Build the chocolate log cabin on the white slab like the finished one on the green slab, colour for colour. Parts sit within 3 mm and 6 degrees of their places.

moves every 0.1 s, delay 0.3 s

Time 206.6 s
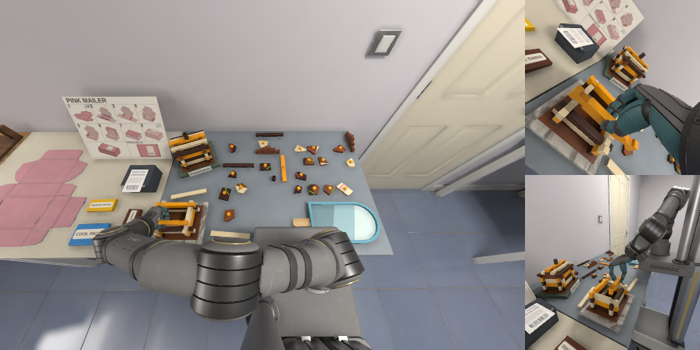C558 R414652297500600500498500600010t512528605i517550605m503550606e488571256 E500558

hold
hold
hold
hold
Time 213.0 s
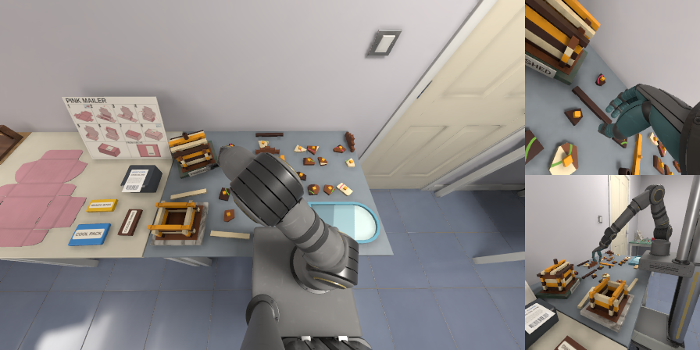C558 R472657365501600501499499600022t512522605i518556605m503556605e501560283 E500558

R545504551
R545505550
R544505550
R539509543500500501500
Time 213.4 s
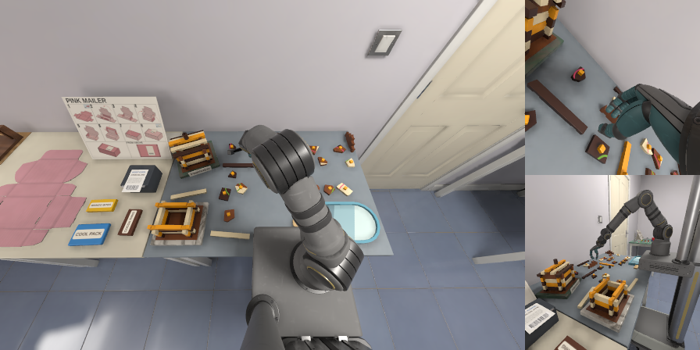C558 R488659383501600500498500600022t512522605i518556605m503556605e508562297 E500558

R531516533
R520521520
R510521510
R503515503
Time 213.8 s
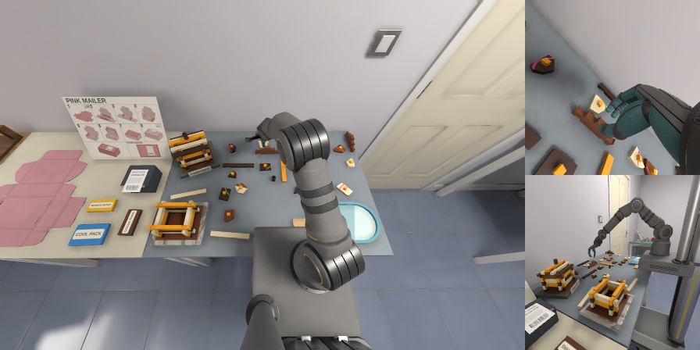C558 R502662399500600500498500600022t512522605i518556605m503556605e519567311 E500558

R501508501
hold
hold
hold
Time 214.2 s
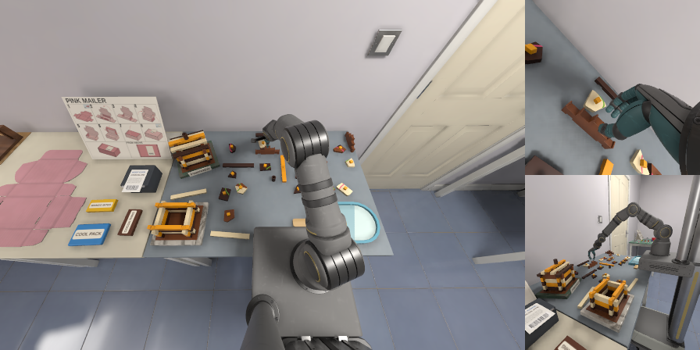C558 R505668403500600500498500600022t512522605i518556605m503556605e522573316 E500558

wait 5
R500499499
hold
hold
hold
R501506499
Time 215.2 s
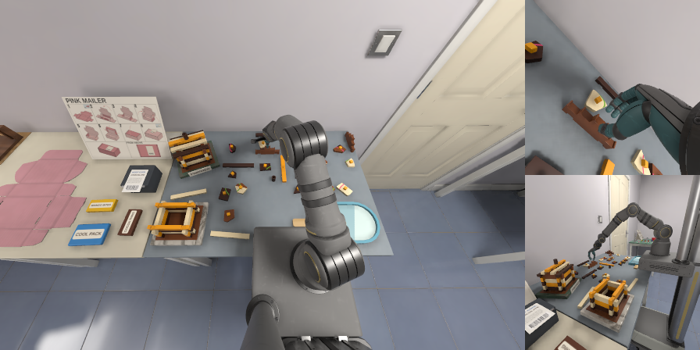C558 R505669403500600500498500600022t512522605i518556605m503556605e521573317 E500558

R501513499500501500500
R500519499
R500520500t500504500i500498500m500498500
R500516500t500506500i500496500m500496500
R501510500i500496500
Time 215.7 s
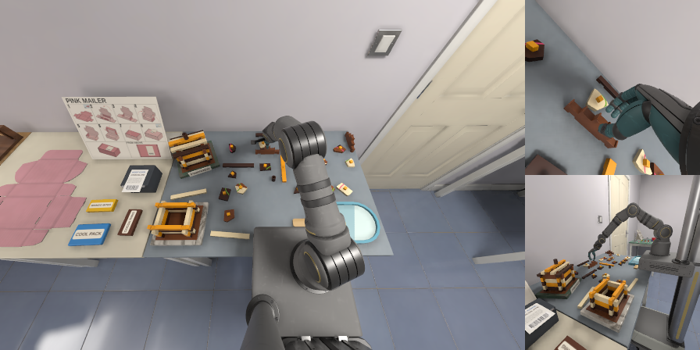C558 R505671403500600500499500600022t512522605i518556605m503556605e521574317 E500558

R501504500t500505500i500496500m500496500
Rt500505500i500496500m500496500
Rt500501500i500497500m500500501
Rt501504498i500498499m500500499
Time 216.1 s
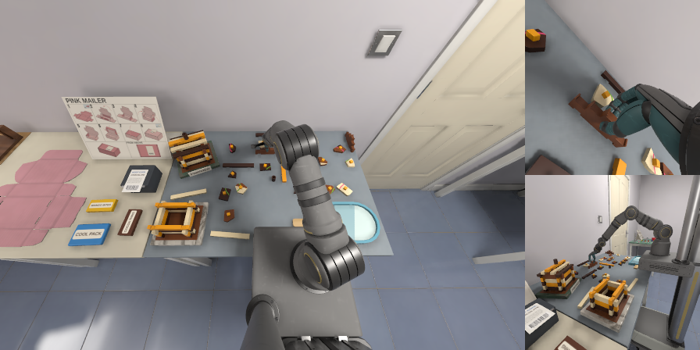C558 R505677403500600500499500600014t512526605i518553605m503553605e518578318 E500558

Rt501509497i500496498m500498499
hold
Ri499495499
R500499500
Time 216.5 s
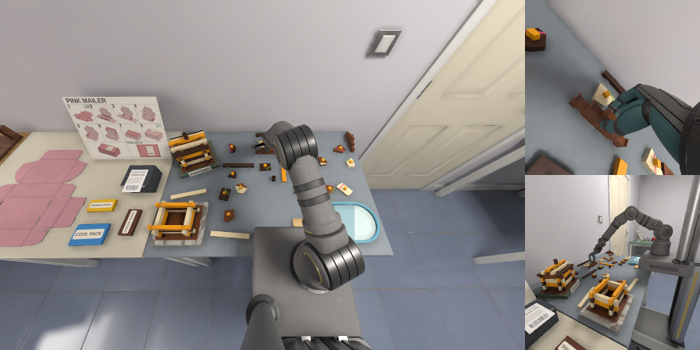C558 R505677403500600500499500600012t513528605i518551605m503552605e518578319 E500558

R500493500m501497499
R500485500i500495498
R498473497500498500500
R494465492500496500500
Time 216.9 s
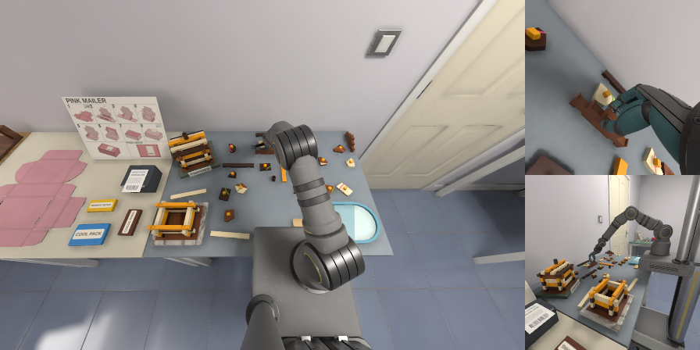C558 R505677403500600500499500600010t513529604i518552605m503552605e518578319 E500558

R484465479500490500500
R474470466499484500500
R466477457499480500500
R463482454500479500500
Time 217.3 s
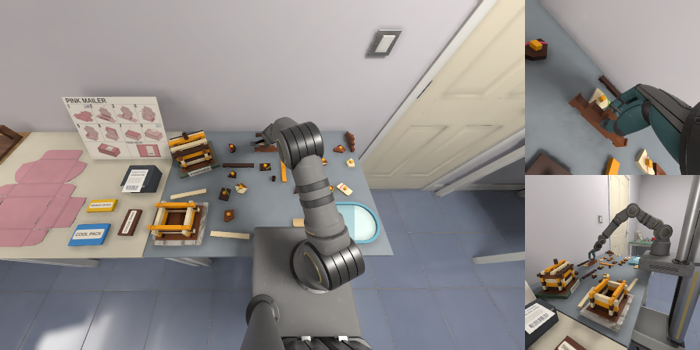C558 R504670402500600500497500600010t513529604i518551605m504552605e520573316 E500558

R462486453500478500500
R462487452500477500500
R463487453499477500500
R463487453499478500500
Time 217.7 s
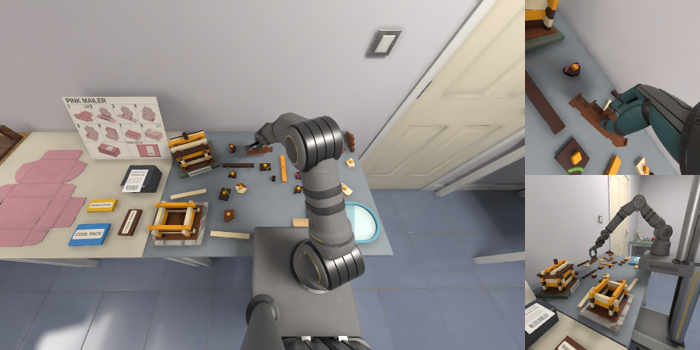C558 R494660388500600500476500597010t513529604i518551605m504552605e523563307 E500558

R462488453499478501500
R462488453499478501500
R462488453499478500500
R462487453500478500500
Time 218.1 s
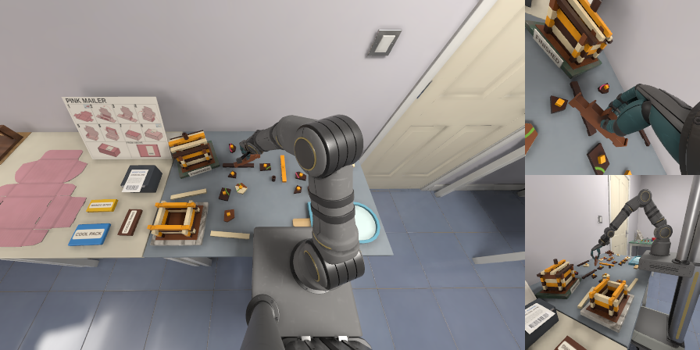C558 R480656371500600500450500587010t513529604i518551605m504552605e526556301 E500558

R462487453500478500500
R463487453499478501500
R463487453499478501500
R463488454499477501500
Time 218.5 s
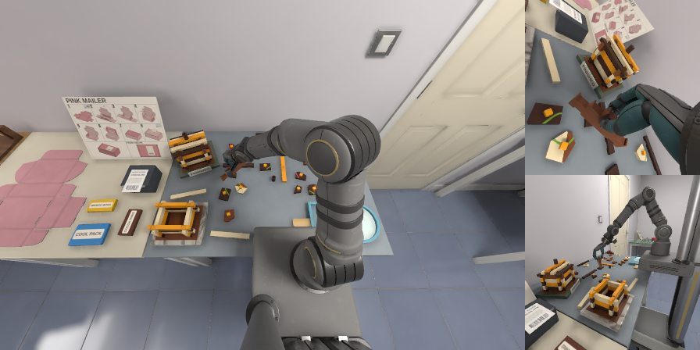C558 R466652354501600500429500570010t513529604i518551605m504552605e530554297 E500558

R462488454500477500500
R462487454500478500500
R462487453499478500500
R463487453499478500500e493510514
